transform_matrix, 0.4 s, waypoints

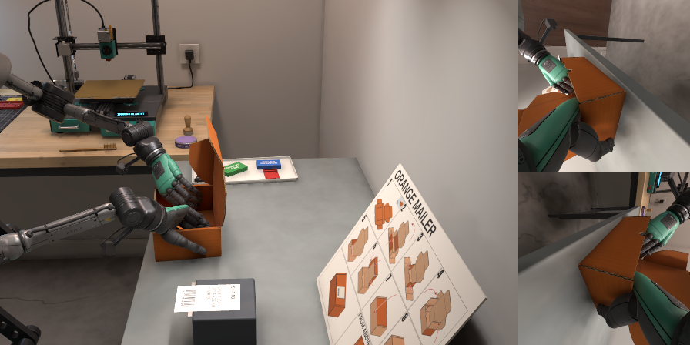R 608 -109 883, 76 -8 -65, -3 99 -16, 4, tips 14 40 123, 21 59 124, 4 59 124, -12 58 121, -27 59 109. L 576 111 888, 74 12 -67, -2 99 16, 25, tips 15 -27 124, 21 -66 125, 4 -67 125, -12 -67 121, -28 -69 109. Base. Camera 691 -1222 1571, 4 91 -41, 100 -4 -1
right matrix: -0.653 -0.034 0.757 0.608 -0.143 0.987 -0.079 -0.109 -0.744 -0.160 -0.649 0.883; gripper: 0.004; thumb: 0.014 0.040 0.123; index: 0.021 0.059 0.124; middle: 0.004 0.059 0.124; ring: -0.012 0.058 0.121; little: -0.027 0.059 0.109
left matrix: -0.676 -0.016 0.736 0.576 0.111 0.986 0.123 0.111 -0.728 0.165 -0.665 0.888; gripper: 0.025; thumb: 0.015 -0.027 0.124; index: 0.021 -0.066 0.125; middle: 0.004 -0.067 0.125; ring: -0.012 -0.067 0.121; little: -0.028 -0.069 0.109
base: 0.000 0.000 0.000

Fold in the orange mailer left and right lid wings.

right matrix: -0.639 -0.037 0.768 0.608 -0.153 0.985 -0.080 -0.112 -0.754 -0.169 -0.635 0.866; gripper: 0.000; thumb: 0.020 0.073 0.104; index: 0.020 0.041 0.117; middle: 0.004 0.051 0.121; ring: -0.012 0.055 0.120
left matrix: -0.678 -0.016 0.735 0.581 0.112 0.986 0.125 0.112 -0.726 0.167 -0.667 0.874
